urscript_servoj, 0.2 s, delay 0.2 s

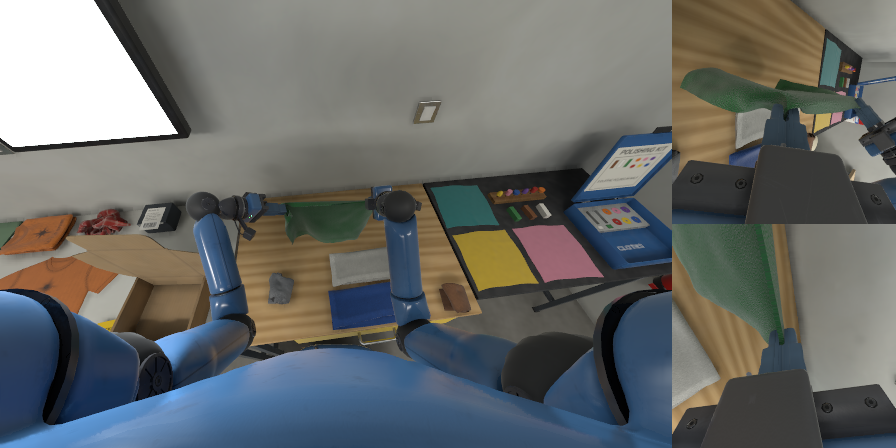R joints -12 10 124 -2 -90 -88, 578 -122 1093, 68 10 -72, 71 10 69, 3. L joints 17 11 115 52 -101 17, 542 177 1090, 42 -68 -60, -1 -66 75, 4. Torso joints 748. Base. Head 0 56. Camera 101 0 1662, 56 0 -83, 0 -100 0
servoj([-0.2021, 0.1707, 2.1656, -0.0376, -1.5732, -1.5273]) # right
rq_move(246) # right
servoj([0.2996, 0.2001, 2.0079, 0.9135, -1.7656, 0.2920]) # left
rq_move(245) # left
set_torso([0.748])
set_base([0.000, 0.000, 0.0000])
set_head([0.0007, 0.9774])

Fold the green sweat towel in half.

servoj([-0.2027, 0.1697, 2.1742, -0.0533, -1.5820, -1.5228]) # right
rq_move(254) # right
servoj([0.3145, 0.1918, 2.0229, 0.9193, -1.7625, 0.3086]) # left
rq_move(252) # left
set_base([0.000, 0.000, 0.0001])
